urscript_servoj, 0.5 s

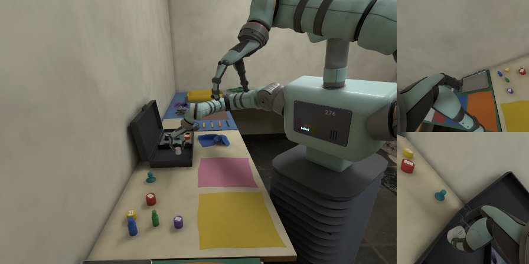R joints -6 73 15 121 71 -90 85, 426 -485 99, 0 1 -100, 85 -53 0, 21, tips 12 21 104, 18 55 105, 4 55 105. L joints 134 37 -71 83 128 -118 115, 497 -39 448, 0 0 -100, -100 0 0, 81, tips 13 10 103, 18 -89 104, 3 -90 105. Torso joints 186. Base. Camera 836 326 548, -51 -77 -38, -82 56 -4
servoj([-0.0997, 1.2810, 0.2688, 2.1040, 1.2451, -1.5649, 1.4764]) # right
rq_move(188) # right
set_thumb([0.012, 0.021, 0.104]) # right
set_index([0.018, 0.055, 0.105]) # right
set_middle([0.004, 0.055, 0.105]) # right
servoj([2.3335, 0.6514, -1.2383, 1.4497, 2.2293, -2.0667, 2.0065]) # left
rq_move(0) # left
set_thumb([0.013, 0.010, 0.103]) # left
set_index([0.018, -0.089, 0.104]) # left
set_middle([0.003, -0.090, 0.105]) # left
set_torso([0.186])
set_base([0.000, 0.000, 0.0000])

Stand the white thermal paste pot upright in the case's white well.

servoj([-0.2927, 1.2153, 0.5138, 1.9102, 1.2437, -1.4816, 1.3075]) # right
rq_move(234) # right
set_thumb([0.015, 0.035, 0.101]) # right
set_index([0.018, 0.046, 0.102]) # right
set_middle([0.004, 0.050, 0.103]) # right
servoj([2.3313, 0.6513, -1.2386, 1.4501, 2.2272, -2.0657, 2.0059]) # left
set_base([0.000, 0.000, 0.0003])
